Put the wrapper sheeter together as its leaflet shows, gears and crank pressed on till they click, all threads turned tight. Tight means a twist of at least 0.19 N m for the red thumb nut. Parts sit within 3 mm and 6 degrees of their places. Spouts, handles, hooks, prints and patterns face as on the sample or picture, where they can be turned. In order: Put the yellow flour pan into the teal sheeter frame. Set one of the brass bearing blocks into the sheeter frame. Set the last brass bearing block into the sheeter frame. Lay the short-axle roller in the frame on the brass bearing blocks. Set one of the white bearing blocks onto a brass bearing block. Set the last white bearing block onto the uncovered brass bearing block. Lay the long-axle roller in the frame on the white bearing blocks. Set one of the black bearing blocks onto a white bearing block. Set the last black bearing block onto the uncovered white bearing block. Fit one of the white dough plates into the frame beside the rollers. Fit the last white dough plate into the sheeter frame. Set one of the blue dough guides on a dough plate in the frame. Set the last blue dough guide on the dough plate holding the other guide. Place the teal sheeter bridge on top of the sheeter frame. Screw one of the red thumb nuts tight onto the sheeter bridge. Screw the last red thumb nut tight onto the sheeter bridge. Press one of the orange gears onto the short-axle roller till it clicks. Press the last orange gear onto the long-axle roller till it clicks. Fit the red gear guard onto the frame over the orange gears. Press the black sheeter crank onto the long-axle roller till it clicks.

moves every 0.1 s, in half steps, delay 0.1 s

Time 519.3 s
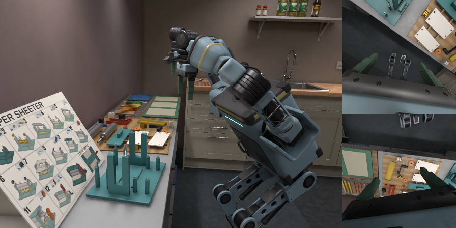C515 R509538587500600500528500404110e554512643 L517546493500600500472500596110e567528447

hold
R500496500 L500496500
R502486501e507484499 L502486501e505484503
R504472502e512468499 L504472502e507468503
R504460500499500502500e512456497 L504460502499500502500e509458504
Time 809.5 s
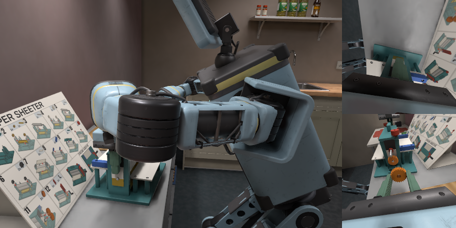C515 R473591495482531407402488515038e536555599 L463590413500600500401500516000e495529344

R514486451472498507500e493542486
R510488465478498505500
R505492480486500502500
R502498492
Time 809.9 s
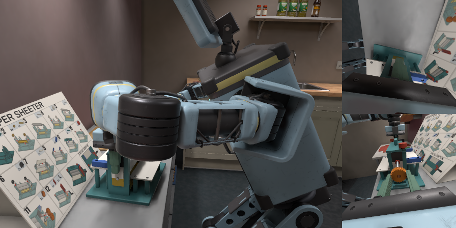C515 R476589487482515403402487516038e536563597 L463590413500600500401500516000e495528344

hold
hold
R500498496
R500496491501500503500
R499496484
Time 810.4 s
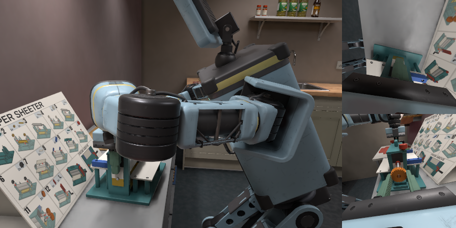C515 R476588486482514403402487517038e535563597 L463590413500600500401500516000e495528344

R498496481
R498496481
R497500483
R498500486
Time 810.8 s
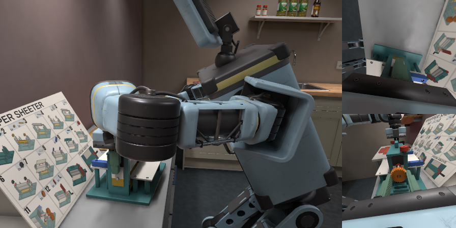C515 R475588483482514403402486517038e533564595 L463590413500600500401500516000e495528344

R497500488
R498500490
hold
hold
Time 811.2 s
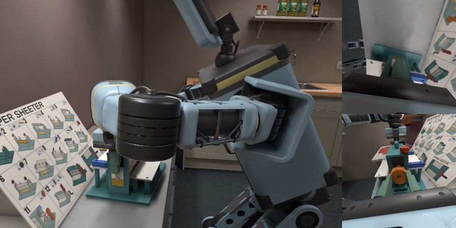C515 R475588480482514403402486516038e530564594 L463590413500600500401500516000e495528344

R500500500
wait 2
R499500493
R498500486
R497500479
R495500473
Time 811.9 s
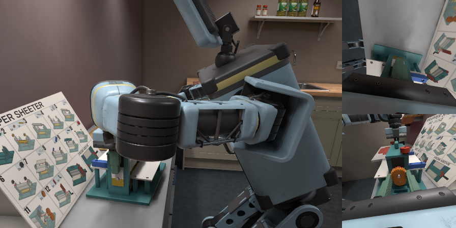C515 R474588478482514403402486517038e528565593 L463590413500600500401500516000e495528344

R495500473
R495498478 L501502503
R498498481 L501502507
R499498484 L503500512
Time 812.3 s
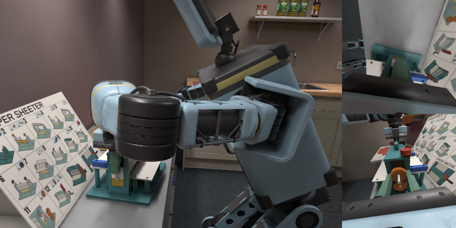C515 R473588473482515403402486517038e525565591 L463590413500600500401500515000e495528344

R497498479499498502500 L503500517
R497498474 L504500520
R498496471 L505502522
R497496470 L504500524
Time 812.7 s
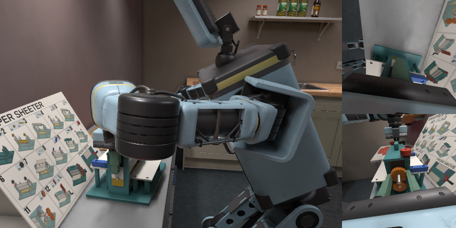C515 R473588473482515403402486516038e524565590 L463590413500600498401501515000e494528344

hold
hold
R498496477 L504500520
R499498484 L502500514
R500498491 L502500510
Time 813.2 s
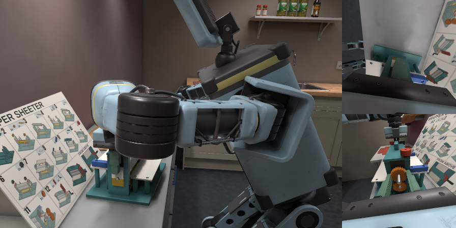C515 R473588473482515403402486516038e524565590 L463590413500600497401501515000e494528344

R502498496 L500500504
R503500499 L501500503
hold
hold
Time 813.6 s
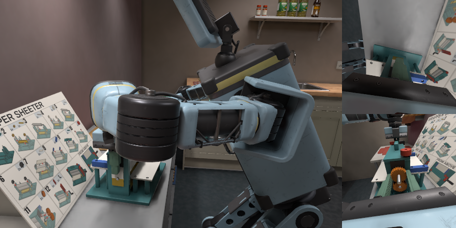C515 R473588473482515403402486516038e525566590 L463590413500600499401500515000e495528344

R501500498498500499510
R501500498498500499507
hold
hold
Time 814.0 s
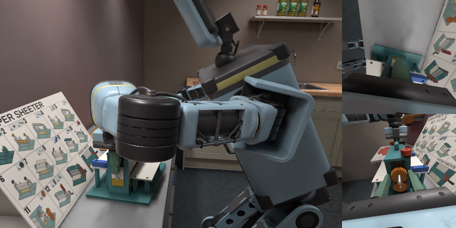C515 R473588472482514403402486516045e525566590 L463590413500600500401500515000e495528344

hold
hold
R502498510 L499498497
R503498521 L499492493
R504496537 L497478488
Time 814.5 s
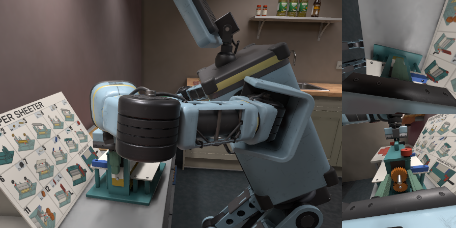C515 R474588474482514403402486516045e527566592 L463589413501600500401501516000e495528343

R505496551501502498528e535478525 L497462488
R498500561505506494500 L497442492
R488500567507512490500 L499430497500502500500
R478504569507518486500 L500432504500508500500
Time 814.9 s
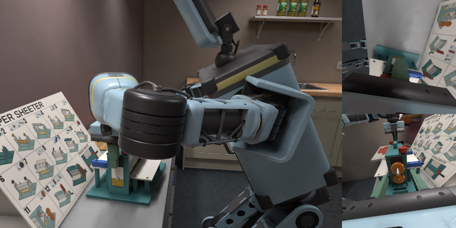C515 R474587484480516403402488518067e532562596 L463581411500600500401500516000e497525342

R469508570510522483500 L499442511500516500500
R465510570512526479500 L500456520500524500500
R463510569513526477500 L501468525500530500500e486480524
R465510570512526479500 L502474529500532500500e486480524
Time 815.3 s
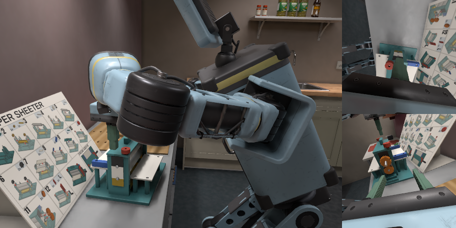C515 R467589501466528410407500536073e541551601 L463568414500600500404500530000e496519345

R464510571512526479500 L502478529500534500500e485482528
R464510571513526477500 L502480529500536500500
R464510571513526477500 L501480531500536500500
R466512572513526477500 L501482531500536500500
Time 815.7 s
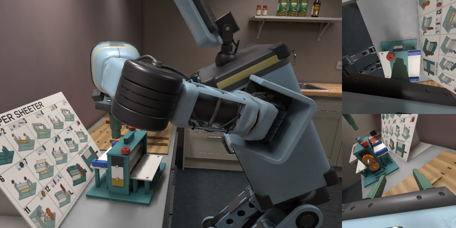C515 R460590514456540420415509551073e544545603 L463563420500600500414500550000e493517349

R468512573512526479500 L501480531500536500500
R465510574512528479500 L502480529500536500500
R466510572513526477500e497476501 L502480529500536500500
R468510573513526477500 L501480531500536500500
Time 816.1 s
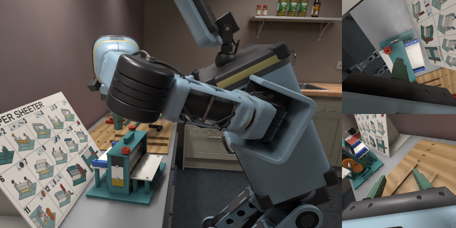C515 R453593530449555434429516568073e545541604 L464559426500600500431500572000e490515355

R468510573513526477500 L501478531500536500500
R469510571513526477500 L501480531500536500500
R469508571512526479500 L502480529502536501500
R469510574512528479500 L501482527502532501500e493488523
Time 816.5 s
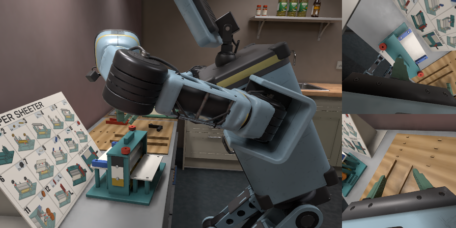C515 R446595546448569449446520582073e543537603 L464554433500600499453501588000e487514361

R469510574515526478500 L501484522500526500500
R470508572515526478500e469480490 L501490516500518500500
R470508572512526479500e466480488 L499494511500512500500
R470508572512526479500e463484485 L500498504500506500500
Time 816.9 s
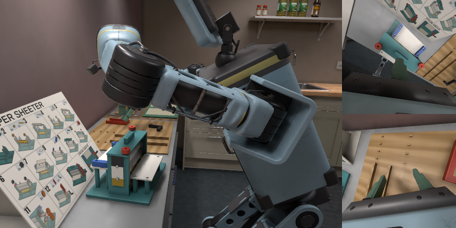C515 R439597562452581467467518593073e538534601 L464551438500600500472500596000e486512366

R472510573513526477500e459484479
R472508573512526479500 L500498500
R472508573512526479500
R474508574515526478500
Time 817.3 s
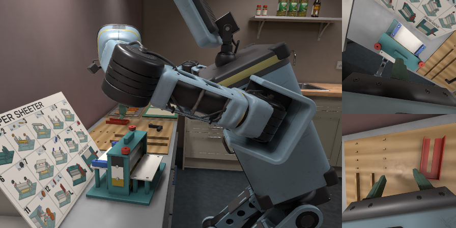C515 R433598578461590483488514598073e529531597 L464551439500600500474500597000e485512366

R473508571515526478500
R476506564511524481500
R479506554509520485500
R486504540508514488500
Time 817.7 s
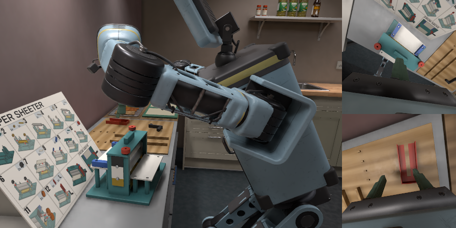C515 R427600595475597499511504599073e515531588 L464551439500600500474500597000e485512366

R491502524506508492500
R497500512504504497500
hold
R499500502
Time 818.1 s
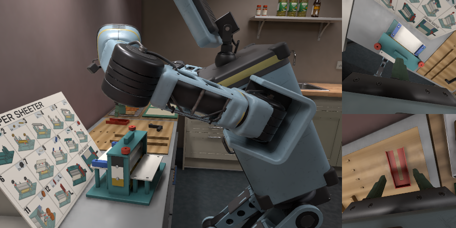C515 R425600600480598503517500599073e511531586 L464551439500600500474500597000e485512366

hold
hold
R501506498
R498514499
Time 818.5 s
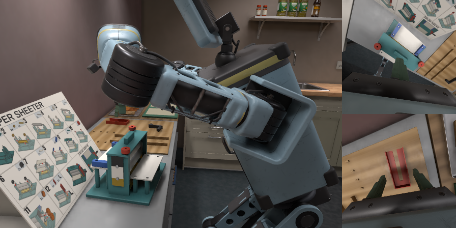C515 R425600600480598503517500599073e511531586 L464551439500600500474500597000e485512366

R496528500500498500500
R494538499
R493540501
R493536501
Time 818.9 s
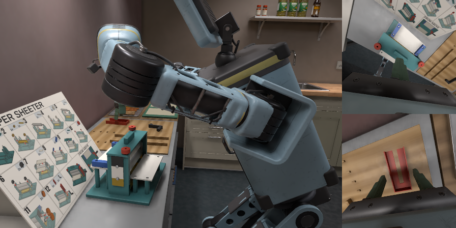C515 R424606600480598503516500599073e510534585 L464551439500600500474500597000e485512366

R496526500
R497514501
R497506501
hold
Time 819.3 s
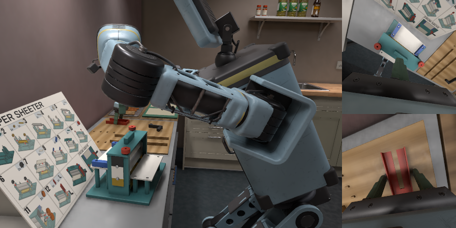C515 R423612600479598503516500599073e507538583 L464551439500600500474500597000e485512366

R500500500
R502500501501500498482
hold
hold
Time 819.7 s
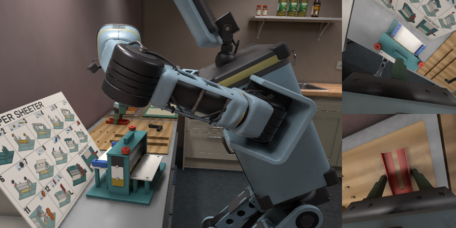C515 R423612600480598504516500599058e507538582 L464551439500600500474500597000e485512366

R500500500500500500497
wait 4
R501492498 L502500505500504500500
R503482495 L506498512500508500540
R508470484498502495500 L510494525500516500540
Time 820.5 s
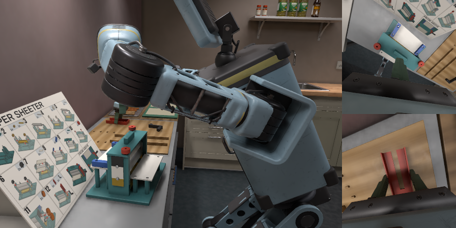C515 R423610599480598504516500599056e508537583 L465550440500600500477500597002e485512367

R516464470494504488500 L516492536500522500540
R528462449491504482500e503464499 L521490545500528500540
R539462432490506475500 L524488551500534500540
R545462419488508470500 L526486557500536500534
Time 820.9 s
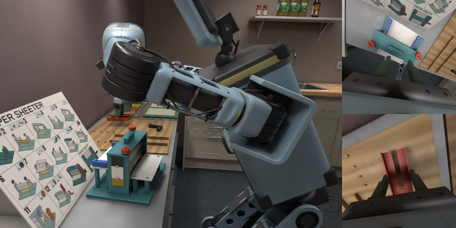C515 R428603591490599499519503598056e508532583 L468549448500600500494500600052e483511373

R548466412486508469500 L526486557500536500500
R548466408484508468500 L526488557501536498500e495488548
R548466408485510466500 L526488557501534498500
R550464409487510467500 L525486556500534500500
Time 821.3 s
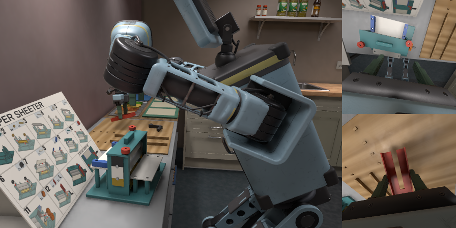C515 R439595570515598488528508596056e507526581 L475545462501600500525500597079e481508387

R550464409487508467500 L525486556500536500500
R548464408484508468500 L526486557502536501500e504486553
R547464409484510468500 L525488554502534501500e513470548
R547462409485510466500 L523490550500532500500e513474548
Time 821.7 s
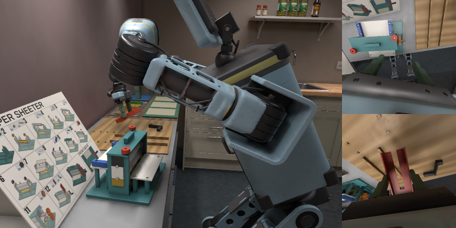C515 R450587551536590476536510593056e505524578 L480542474500600500549500587079e482505399

R548462408485508466500 L520490543500528500500
R547464409484508468500 L514494531500520500500
R546462411484510468500e487494485 L508496519502512501500
R545460410484510468500
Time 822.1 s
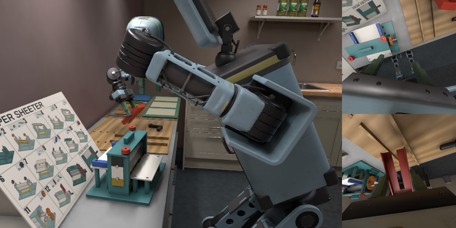C515 R460579531554576464545510589056e503523575 L483541481500600500563500578079e483503406

R545460410486508469500 L500498500
R545460410485508466500
R545462410485510466500 L500500500
R544460412486510469500
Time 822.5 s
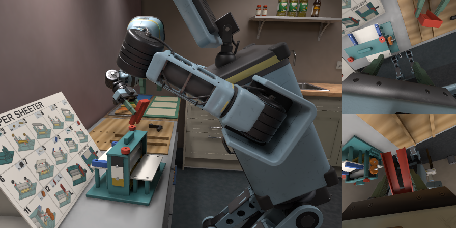C515 R469571514566559454552508585056e501523573 L483541481500600500563500578079e483503406

R544460412486510469500
R542466411484510468500e487508485
R540474415486508469500
R536484424486508473500
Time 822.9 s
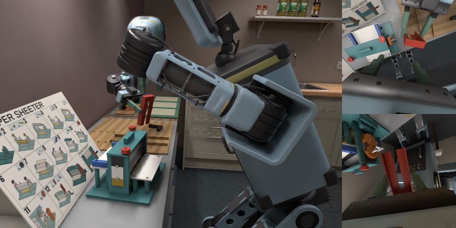C515 R480563492575534443560503580056e498525570 L484541481500600500563500578079e483503406

R531494435489508477500
R520500457492506483500
R510504474495504491500
R504504486497502496500
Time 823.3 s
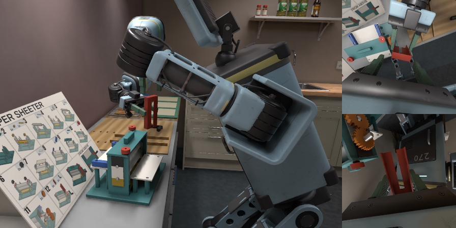C515 R484563482576521438563500577056e496529568 L484541481500600500563500578079e483503406

hold
R500500500
hold
L500502500
L500510500
L502522501
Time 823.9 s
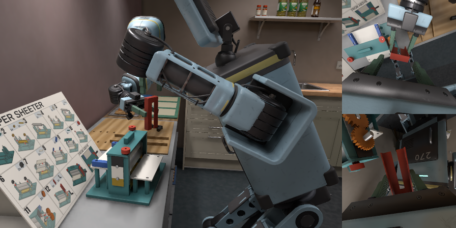C515 R485563481576520438563500577056e496529568 L484541481500600500563500578079e483503406

L502536501
L502544501
L500536500
L500524500
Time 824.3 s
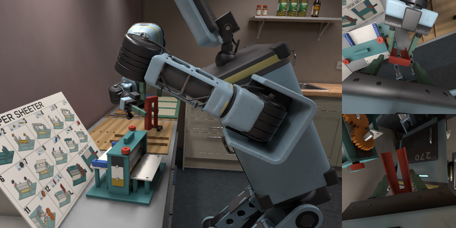C515 R485563481576520438563500577056e496529568 L484548482500600500563500578079e482506406

L501510498
hold
L500500500
L500500500500500500475
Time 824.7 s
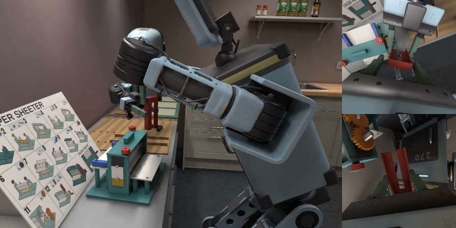C515 R485563481576520438563500577056e496529568 L484551481500600500563500578079e481508405

hold
hold
hold
hold
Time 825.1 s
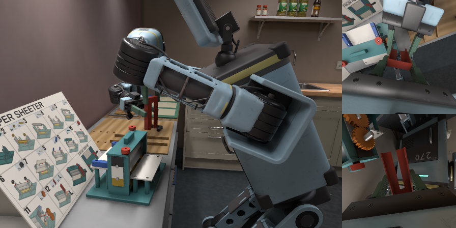C515 R485563481576520438564500577056e496529568 L484551482500600500563500578057e481508405

hold
R502500501500500500515
hold
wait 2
R490500506
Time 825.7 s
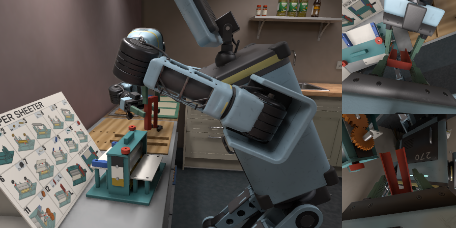C515 R485563481576520438564500577071e496529568 L484551481500600500563500578057e481508405

R478500518
R461502530 L499500502498490499500
R446500543 L499500502498470499500
R444500544 L500500500500448500500
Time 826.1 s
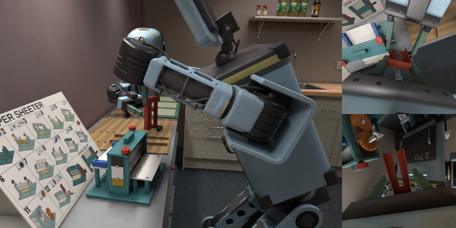C515 R479563486575520438564500577071e495531567 L484551482500600500558500581057e481508406

R454500536e488502483 L500500500500426500500e510476494
R472500522 L501500498500412500500
L501498498499408502500
R498500504 L500500500499406502500
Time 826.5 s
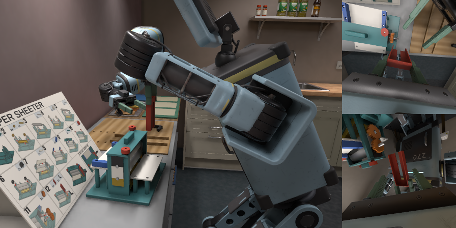C515 R470563493575520438564500577071e493531564 L484551481500600500505500600057e483503405

L500500500500406500500e514472498
L500500500500408500500
L500500500500408500500
R501500498 L500500500500408500500
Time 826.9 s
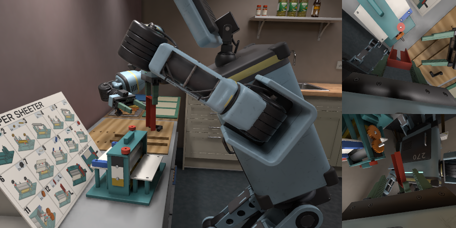C515 R470563493576520438564500577071e493531564 L484551481500600500447500585057e486498405

L500500500499406502500e519470502
L500500500500418500500
L500500500500436500500
L493500497500460500500
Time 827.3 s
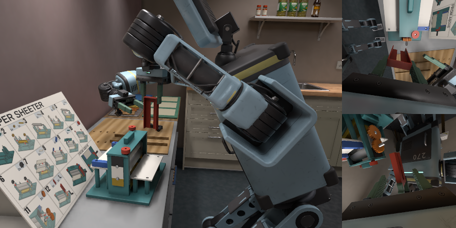C515 R470563493576520438564500577071e493532564 L484551482500600500406500533057e489493405

L485500491500484500500
L471500482500496500500
L459500474
L457502473e495504478
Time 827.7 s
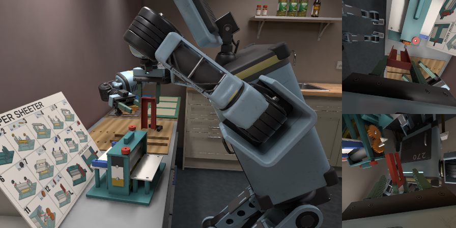C515 R470563493576520438564500577071e493531565 L480551479500600500401500515057e489492403

L466502477
L479500488
L491500496
hold
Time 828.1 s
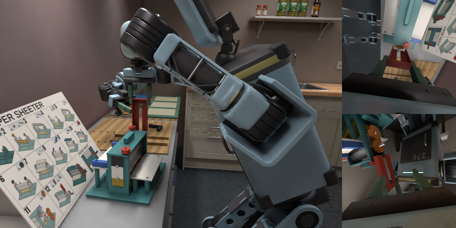C515 R470563493576520438564500577071e493531564 L473551475500600500401500515057e488494399

hold
L502504501
L504510500
L506524501502502501500
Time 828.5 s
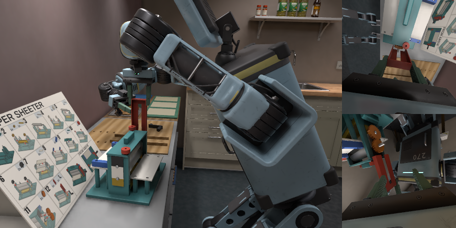C515 R470563493576520438564500577071e493531564 L473552475500600500401500515057e488494399

L504536502
L502546501
L500552500
L503556499
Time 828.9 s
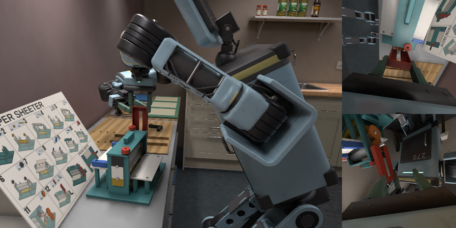C515 R470563493576520438564500577071e493531564 L474562475500600500401500516057e485498399

L501556498
L501556498
L500556500e492518507
L500548500
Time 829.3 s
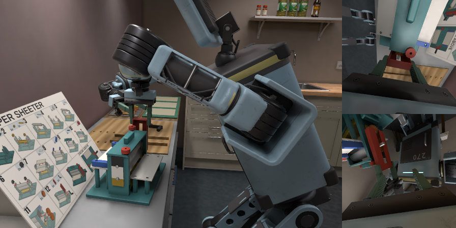C515 R470563493576521438564500577071e493531564 L474574475500600500401500516057e483503400

L500536500
L502526501
L500522500
L501520498
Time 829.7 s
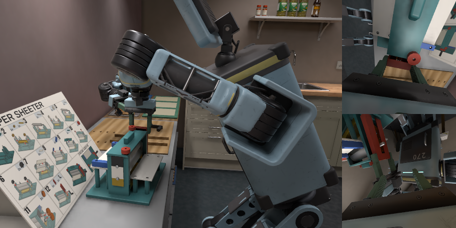C515 R470563493576520438564500577071e493531565 L474580475499600501401499516057e482505401

L500520500
L502518501
L500512500
hold
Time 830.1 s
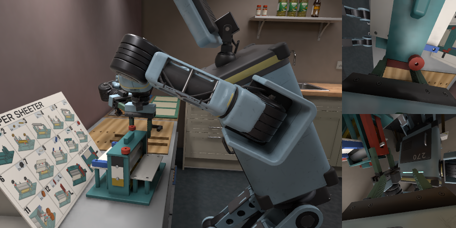C515 R470563493576520438564500577071e493532565 L474585475499600500401499516057e481507401

hold
hold
L500500500500500500506
hold
hold
